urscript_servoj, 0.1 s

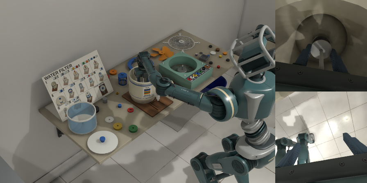R joints 111 87 -94 118 -81 105 -147, 339 -398 927, 0 0 -100, 0 -100 0, 110. L joints 89 29 -88 48 88 -90 3, 623 289 837, 1 0 -100, -26 -97 0, 49. Torso joints 269. Base. Camera -846 1352 2297, 63 -44 -64, -57 -82 0
servoj([1.9387, 1.5179, -1.6357, 2.0644, -1.4062, 1.8256, -2.5742]) # right
rq_move(0) # right
servoj([1.5574, 0.5118, -1.5336, 0.8302, 1.5385, -1.5753, 0.0541]) # left
rq_move(141) # left
set_torso([0.269])
set_base([0.000, 0.000, 0.0000])

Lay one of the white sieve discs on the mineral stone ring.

servoj([1.5567, 0.5143, -1.5325, 0.8371, 1.5375, -1.5737, 0.0582]) # left
rq_move(153) # left
